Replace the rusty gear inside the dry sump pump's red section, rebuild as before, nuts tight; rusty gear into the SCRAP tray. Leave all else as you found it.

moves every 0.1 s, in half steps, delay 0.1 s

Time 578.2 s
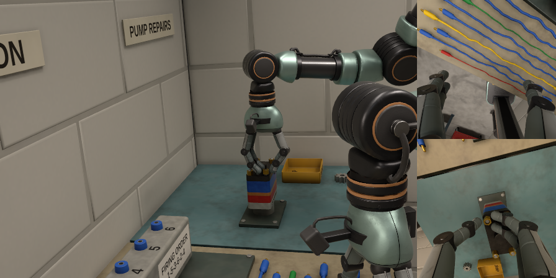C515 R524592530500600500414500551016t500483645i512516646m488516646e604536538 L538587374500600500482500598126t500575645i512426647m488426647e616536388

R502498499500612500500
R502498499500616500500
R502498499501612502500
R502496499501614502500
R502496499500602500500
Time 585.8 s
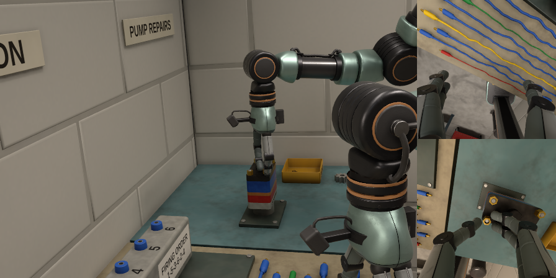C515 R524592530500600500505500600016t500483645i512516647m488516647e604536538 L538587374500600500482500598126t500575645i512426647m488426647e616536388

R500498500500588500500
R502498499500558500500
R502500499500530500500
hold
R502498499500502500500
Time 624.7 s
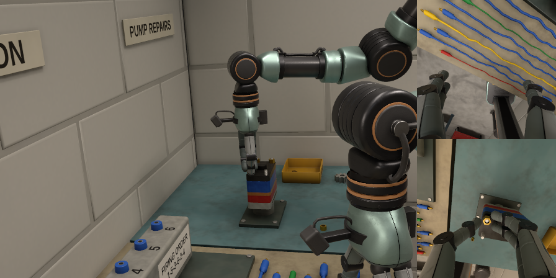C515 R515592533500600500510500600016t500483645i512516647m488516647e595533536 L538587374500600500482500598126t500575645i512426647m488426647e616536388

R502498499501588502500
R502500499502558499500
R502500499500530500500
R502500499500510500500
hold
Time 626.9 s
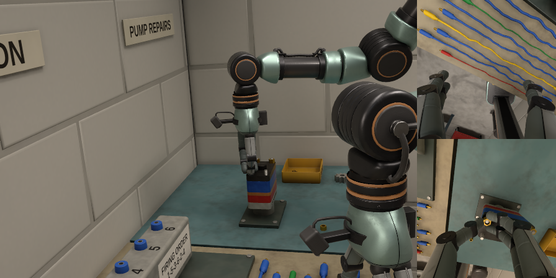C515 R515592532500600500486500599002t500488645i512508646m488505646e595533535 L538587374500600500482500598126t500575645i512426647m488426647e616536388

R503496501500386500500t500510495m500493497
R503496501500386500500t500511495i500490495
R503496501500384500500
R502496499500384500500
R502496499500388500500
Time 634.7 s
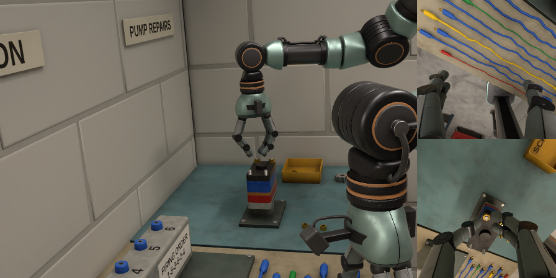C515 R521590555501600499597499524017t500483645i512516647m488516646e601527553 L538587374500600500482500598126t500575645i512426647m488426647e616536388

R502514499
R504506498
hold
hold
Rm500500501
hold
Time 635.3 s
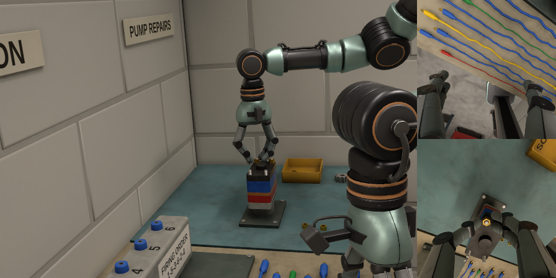C515 R521593555500600500597500524017t500483645i512516647m488516646e601528551 L538587374500600500482500598126t500575645i512426647m488426647e616536388

hold
R503496497
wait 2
R502498499i500499500m500499500
R502498499500502500500t500504501i500495500m500495500
hold
Rt500505500i500495500m500494500
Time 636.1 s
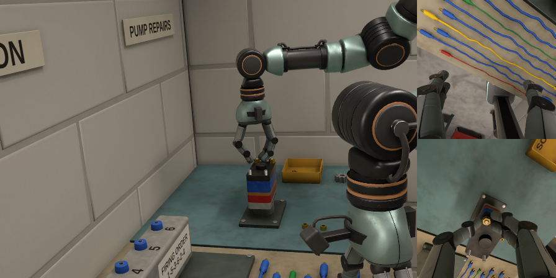C515 R521593554501600500597500523014t500483645i512515647m488515647e601528551 L538587374500600500482500598126t500575645i512426647m488426647e616536388

Rt500506500i500495500m500494500
R502498499501498502500t500501500i500495500m500494500
R504498498501496502500i500495500m500494500
R504498500500496500500t500505498i500498499m500497499
R502498499500496500500t500513495i500494497m500495497
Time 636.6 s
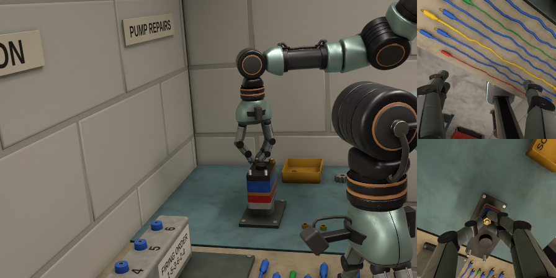C515 R521593554500600500597500524005t500486646i512508647m488507647e601528551 L538587374500600500482500598126t500575645i512426647m488426647e616536388

R502500499500490500500t500519491i500490495m500491495
R504498498500480500500t500520490i500489494m500489494
R506496499500470500500t500518491i500489495m500488494
R506496499500458500500
R506496499500442500500
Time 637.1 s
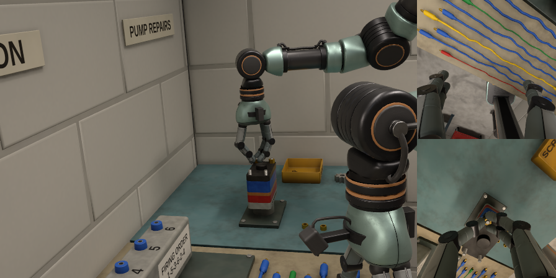C515 R521593554500600500593500538000t500489645i512506646m488506646e601528551 L538587374500600500482500598126t500575645i512426647m488426647e616536388

R507498497500426500500i500490495
R508498499500406500500
R507498501499392498500i500496498
R507498501499388498500
R507500501500386500500
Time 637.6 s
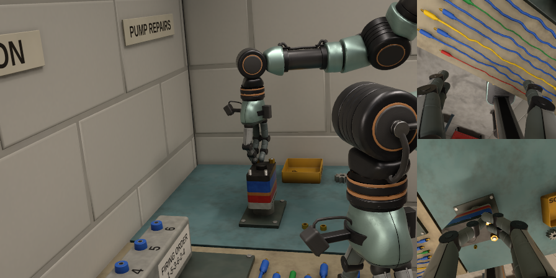C515 R521592554500600500543500590000t500491645i512500643m488507646e601528551 L538587374500600500482500598126t500575645i512426647m488426647e616536388

R506500504500386500500
R504498505502386499500
R504498505502388499500
R502498506500390500500
R502498504500390500500
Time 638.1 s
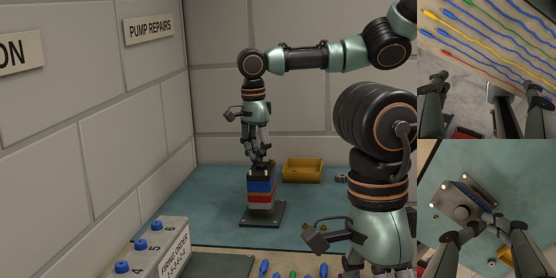C515 R522592554500600500443500582000t500491645i512500643m488507646e601528551 L538587374500600500482500598126t500575645i512426647m488426647e616536388

R502498504501386502500
R500498504501386502500
R499498503500386500500
R499498503500388500500
R498498501500384500500
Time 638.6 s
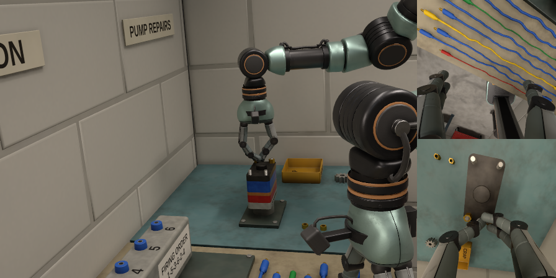C515 R522592554500600500400500494000t500491645i512500643m488507646e601528552 L538587374500600500482500598126t500575645i512426647m488426647e616536388

R497498499500388500500
R497500499501388502500
R498500496501386502500
R498498496500386500500
R500498496498386501500
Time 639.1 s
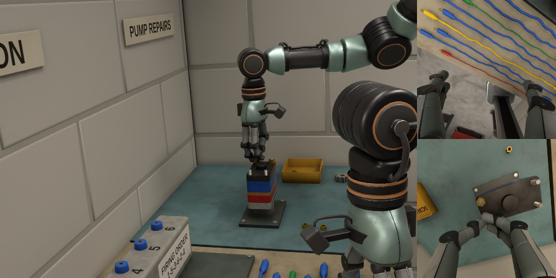C515 R522592555500600501466501406000t500491645i512499642m488507646e601528551 L538587374500600500482500598126t500575645i512426647m488426647e616536388

R499498494498388501500
R501498493500388500500
R501498493500388500500
R504498494500386500500
R504500494500388500500
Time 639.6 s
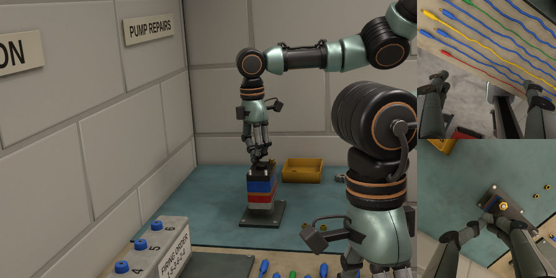C515 R521592555500600500555500416000t500491645i512500642m488507646e601528551 L538587374500600500482500598126t500575645i512426647m488426647e616536388

R506500493500398500500
R507498495499416498500
R507500495499448498500
hold
R507500497500496500500
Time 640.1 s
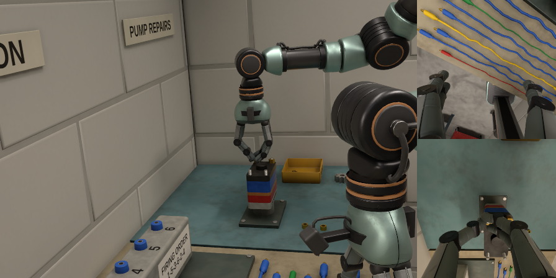C515 R520592555500600500598500481000t500491645i512499642m488507646e600528551 L538587374500600500482500598126t500575645i512426647m488426647e616536388

hold
hold
R507498497t500510495i500501500m500492496
R507496497500508500500t500500499i500510503m500501499
R507494497500538500500t500493501i500516504m500508500
R508494499500570500500t500492501i500517505m500508500
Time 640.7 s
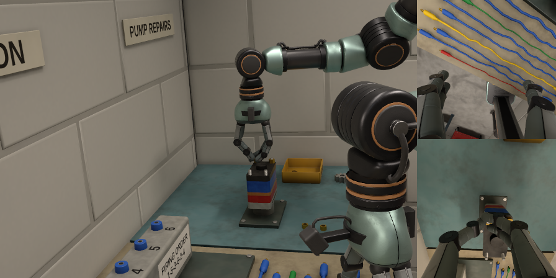C515 R520592555500600500598500481000t500490645i512500642m488508646e601528551 L538587374500600500482500598126t500575645i512426647m488426647e616536388

R507494497498594501500t500493501i500519505m500508500
R506496498498608501500t500497500i500511502m500504500
R502498499500612500500i500502500m500501500
R502498499500616500500i500498500
R502498499500614500500m500499500
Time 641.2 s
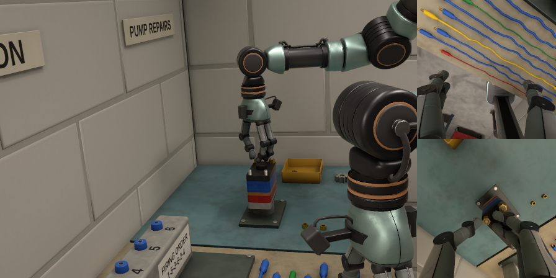C515 R521592555500600500550500413018t500483645i512519647m488517646e601528552 L538587374500600500482500598126t500575645i512426647m488426647e616536388

R504498498500614500500
R504496498500612500500
R504496498500614500500
R504498498500614500500
R504498498500612500500
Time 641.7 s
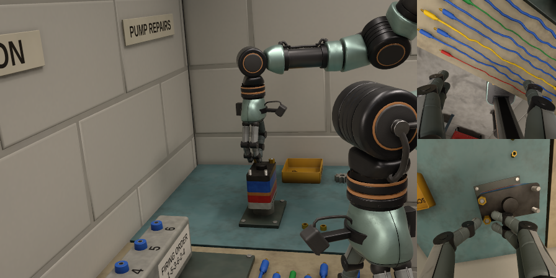C515 R521592555500600500448500415017t500483645i512516647m488516646e601528552 L538587374500600500482500598126t500575645i512426647m488426647e616536388

R504498498500612500500
R502496499500614500500
R502496499500614500500
R503498497500616500500
R503498497500614500500
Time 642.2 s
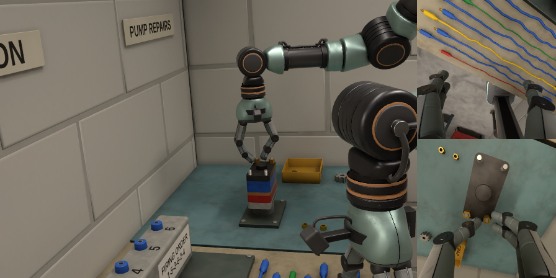C515 R521592555500600500400500504017t500483645i512516647m488516646e601528552 L538587374500600500482500598126t500575645i512426647m488426647e616536388

R503498497500616500500
R502496499502612499500
R502496499502614499500
R502498499501614502500
R501498497501614502500
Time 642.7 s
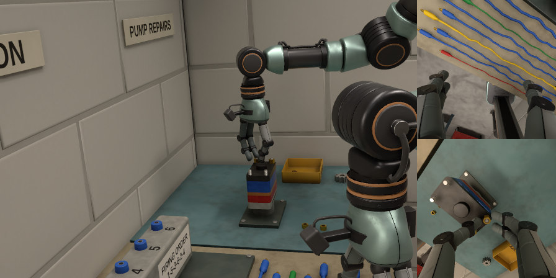C515 R521592554501600500455500589017t500483645i512516647m488516646e601528551 L538587374500600500482500598126t500575645i512426647m488426647e616536388

R502498499500616500500
R502496499500612500500
R502496499500604500500
R502498499500588500500
R502502499500558500500
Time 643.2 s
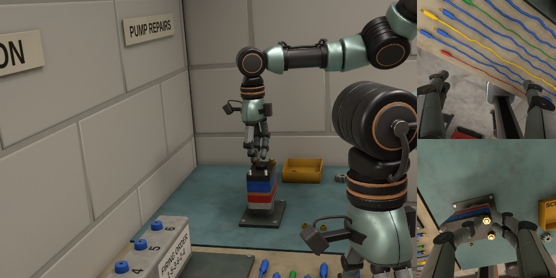C515 R521592554500600500553500585017t500483645i512516647m488516646e601528552 L538587374500600500482500598126t500575645i512426647m488426647e616536388

R502504499501530502500
hold
hold
R504498498500500500500
hold
R501498497500502500500t500504500i500495500m500497500
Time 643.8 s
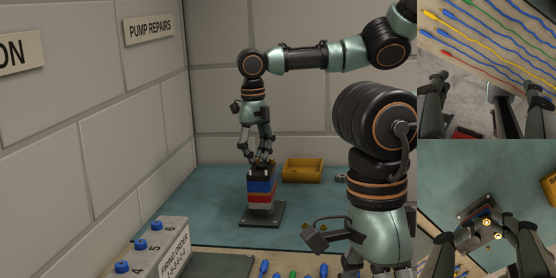C515 R521593554500600500575500566017t500483645i512516647m488516646e601528551 L538587374500600500482500598126t500575645i512426647m488426647e616536388

R502498499500510500500t500505500i500494500m500496500
R502498499500520500500i500494499m500496500
Rt500505500i500494499m500496500
Rt500499500i500495500m500496500
R504498500500498500500t500499500i500495500m500496500
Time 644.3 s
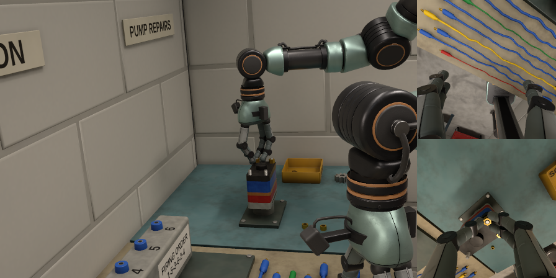C515 R521593554500600500581500559006t500487646i512509647m488511646e601528551 L538587374500600500482500598126t500575645i512426647m488426647e616536388

R504498500500490500500i500495500m500495500
R504498498500460500500m500495500
R501498497500428500500t500502499i500499499m500500499
R501498497500402500500t500507498i500496498m500498499
R503498497500390500500t500512495i500492496m500495497
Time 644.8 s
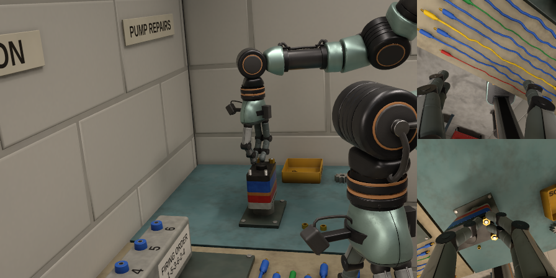C515 R521593554500600500553500585005t500486646i512507647m488507646e601528551 L538587374500600500482500598126t500575645i512426647m488426647e616536388

R504498498500384500500t500513494i500489495m500491496
R504498500500382500500
R504496500500382500500i500489495
R504496500500384500500
R503496501500382500500m500493497
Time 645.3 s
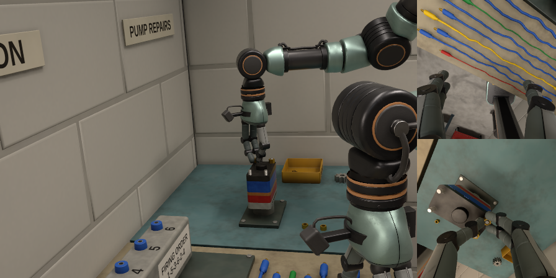C515 R521593554500600500451500587000t500488645i512506646m488506645e601528551 L538587374500600500482500598126t500575645i512426647m488426647e616536388

R503496501500382500500
R503496501500384500500
R502496499498384501500
R502496499498382501500
R502496499500382500500
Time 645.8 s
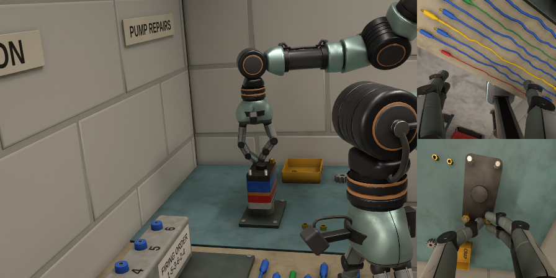C515 R521593554500600500400500496000t500488645i512506646m488506645e601528551 L538587374500600500482500598126t500575645i512426647m488426647e616536388

R502496499500382500500
R502496499500382500500
R502496499500382500500
R502496499500380500500
R502496499500384500500
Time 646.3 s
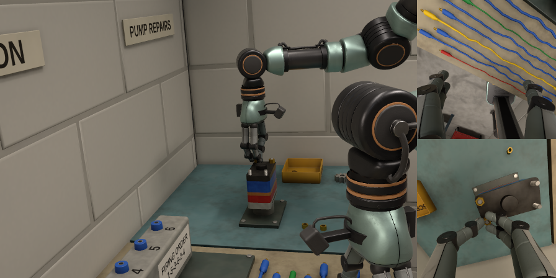C515 R521593555500600500468500405000t500488645i512506646m488506645e601528551 L538587374500600500482500598126t500575645i512426647m488426647e616536388

R501496497500382500500
R503496497500382500500
R504496498500384500500
R504496498500384500500
R504496498500382500500
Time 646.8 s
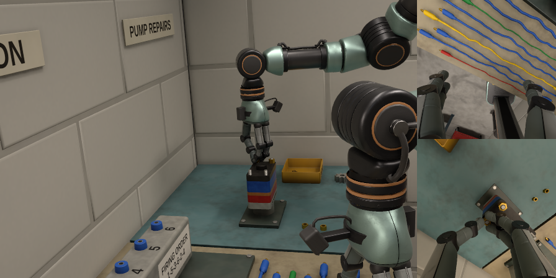C515 R521593555500600500560500420000t500488645i512506646m488506645e601528551 L538587374500600500482500598126t500575645i512426647m488426647e616536388

R504496498500392500500
R504496498500412500500
R504496498500450500500
R504496498500482500500
hold
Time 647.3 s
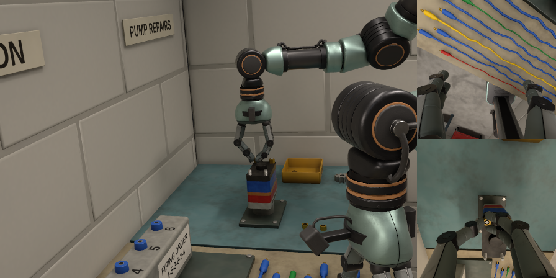C515 R521593554501600500599499483000t500488645i512505646m488505645e601528551 L538587374500600500482500598126t500575645i512426647m488426647e616536388

Rt500510496i500491496m500495498
Rt500506498i500494498m500498499
R504496498501502502500t500502499i500498499m500499499
R504494498501508502500t500499500i500501500m500501500
R504494498500538500500t500498500i500502500m500502500
R502492499500570500500t500498500i500503500m500503500
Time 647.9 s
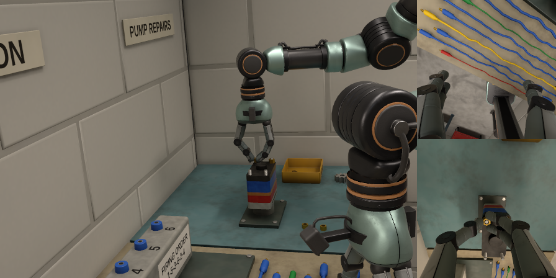C515 R521592554500600500598500478004t500486645i512507647m488507646e601528551 L538587374500600500482500598126t500575645i512426647m488426647e616536388

R502494499500596500500t500497500i500504500m500504500
R502496499500608500500t500496500i500509500m500507501
R502498499500612500500t500498500i500510500m500507501
R504498498501614502500t500501500i500506500
R504496498501612502500t500501500i500502500m500502500
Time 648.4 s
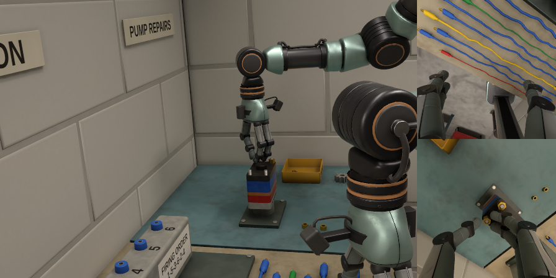C515 R521592555500600500541500409017t500482645i512516647m488515647e601528551 L538587374500600500482500598126t500575645i512426647m488426647e616536388

R504496500500614500500i500499500
R504498500500614500500
R504498498500614500500
R503498497500614500500
R503498497500614500500
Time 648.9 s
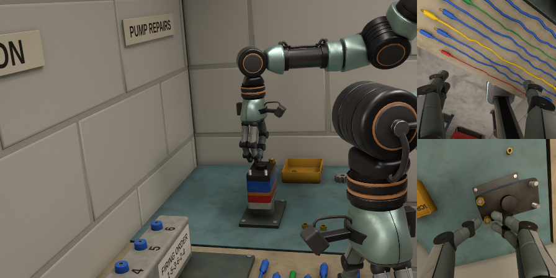C515 R521592555500600500439500420016t500483645i512516647m488516646e601528552 L538587374500600500482500598126t500575645i512426647m488426647e616536388

R504498498500612500500
R502496499500614500500
R502496499500614500500
R504498498500614500500
R504498498501616502500
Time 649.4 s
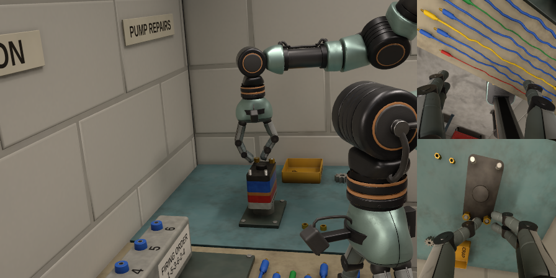C515 R521592554500600500401500514016t500483645i512516647m488516646e601528552 L538587374500600500482500598126t500575645i512426647m488426647e616536388

R502496499503612501500
R502496499500614500500
R501498497500614500500
R501498497500614500500
R501498497500614500500
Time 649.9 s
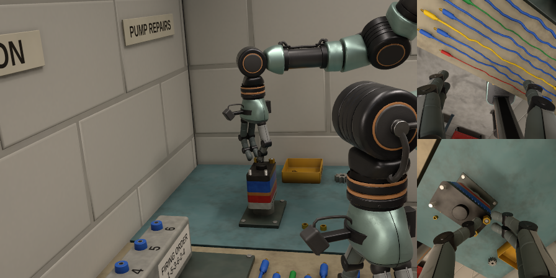C515 R521592554500600500464500593016t500483645i512516647m488516646e601528552 L538587374500600500482500598126t500575645i512426647m488426647e616536388

R502496499500612500500
R502496499500612500500
R502496499501602502500
R502498499501588502500
R504502498500560500500
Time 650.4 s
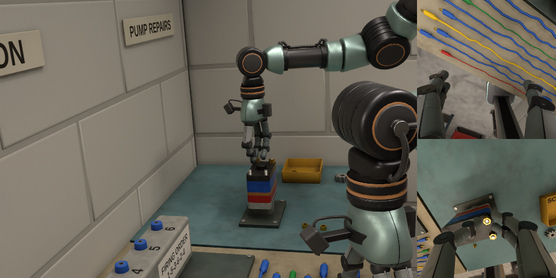C515 R521592554500600500559500581016t500483645i512516647m488516646e601528552 L538587374500600500482500598126t500575645i512426647m488426647e616536388

R504504498500530500500
R502502499500510500500
hold
hold
hold
R502498499500496500500t500505500i500495500m500495500
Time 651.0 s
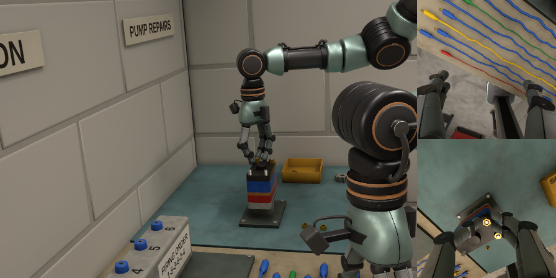C515 R521593554500600500574500567016t500483645i512516647m488516646e601528551 L538587374500600500482500598126t500575645i512426647m488426647e616536388

R502498499500490500500
Rt500505500i500495500m500495500
R504498498500494500500t500501500i500495500m500495500
Rt500499500i500495500m500495500
R504498500502490499500t500499500i500495500m500495500
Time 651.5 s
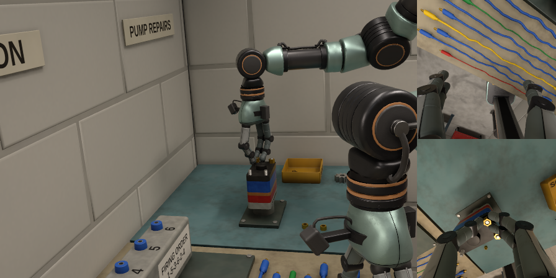C515 R521593554500600499571500571006t500487646i512510647m488510647e601528551 L538587374500600500482500598126t500575645i512426647m488426647e616536388

R504498498500462500500t500502499i500499499m500499499
R503498497500430500500t500508497i500497498m500498498
R504498498500408500500t500512495i500493496m500494496
R504498498500394500500t500514494i500490495m500491496
R504496500500388500500t500512495m500492497
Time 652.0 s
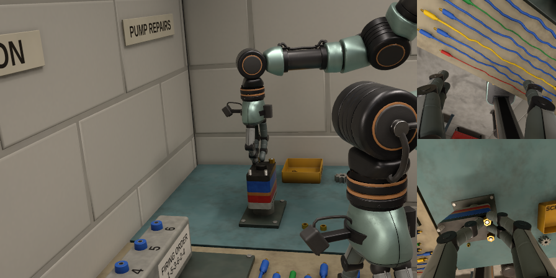C515 R521593554500600500531500595002t500488645i512508646m488507645e601528551 L538587374500600500482500598126t500575645i512426647m488426647e616536388

R504496500501384502500t500509496i500492497m500495498
R503496501500384500500t500510496m500495498
R503496501500386500500t500511495i500491496m500494497
R503496501500386500500m500494498
R503496501500386500500
